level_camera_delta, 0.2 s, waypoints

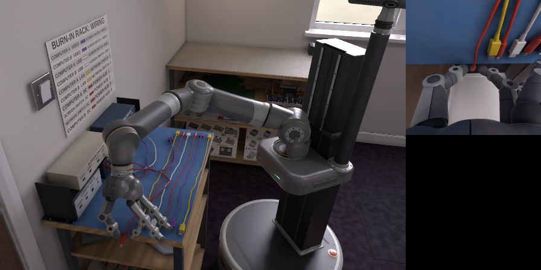R -209 741 654, 1 92 -39, 98 -8 -16, 22, tips 0 -24 176, 30 125 156, 0 21 178, -30 121 160. Base. Camera 756, 1 52 85, 100 -3 0

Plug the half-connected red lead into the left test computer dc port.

R500508500500500500501t500500500i500500500m500500500r500504496 B500500500
